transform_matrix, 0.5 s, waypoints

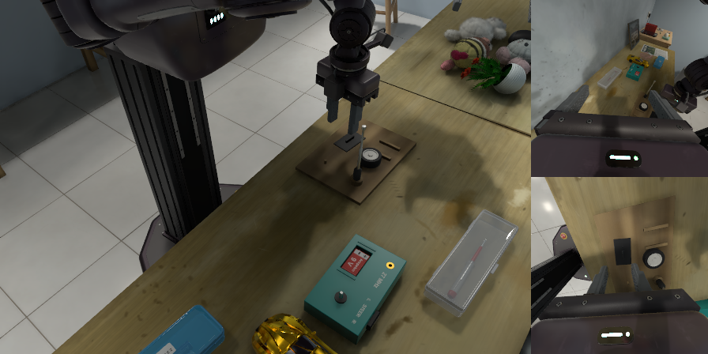R 328 82 66, 0 0 -100, 98 -20 0, 42. L 502 252 270, 28 -88 -39, -94 -33 7, 110. Base. Camera 633 -543 619, -44 54 -72, 80 59 -5
right matrix: 0.198 0.980 0.001 0.328 0.980 -0.198 -0.003 0.082 -0.003 0.002 -1.000 0.066; gripper: 0.042
left matrix: 0.194 -0.940 0.282 0.502 -0.343 -0.335 -0.878 0.252 0.919 0.073 -0.387 0.270; gripper: 0.110
base: 0.000 0.000 0.000

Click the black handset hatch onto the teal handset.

right matrix: 0.203 0.979 0.000 0.340 0.979 -0.203 -0.002 0.095 -0.002 0.001 -1.000 0.058
left matrix: 0.193 -0.940 0.283 0.502 -0.344 -0.335 -0.877 0.251 0.919 0.072 -0.388 0.270
